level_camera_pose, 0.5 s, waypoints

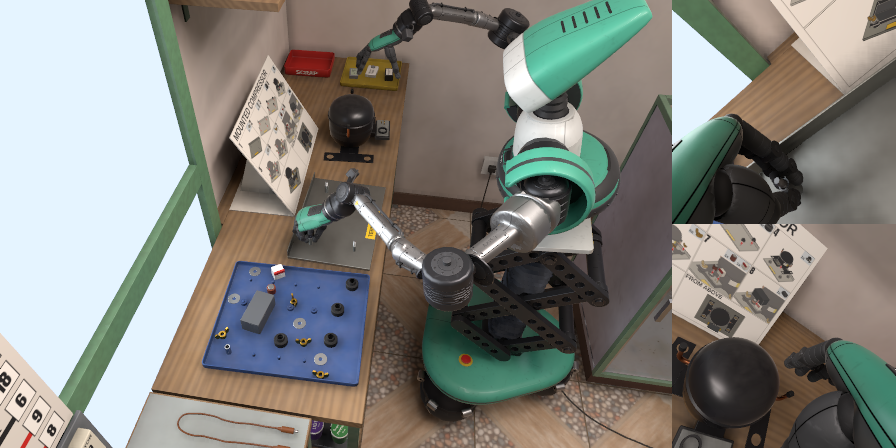R 130 807 1392, 1 100 0, -97 1 26, 96, tips 15 -12 123, 21 106 124, 4 106 125, -13 107 122, -28 104 102. L -64 1009 904, -3 100 1, 98 3 -21, 2, tips 15 -38 125, 24 -53 126, 6 -58 126, -10 -43 57, -22 -41 53. Base. Camera 1848, 0 73 69, 100 0 0
R532702598501600500403501526096t500500500i500500500m500500500r500500500l500500500 L484752476497600501598503479002t500500500i500500500m500500500r500500500l500500500 B500500500

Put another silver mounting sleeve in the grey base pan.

R533702598 L484753476497600501598503479006t500503500i500497500m500498500r500501501l501501501
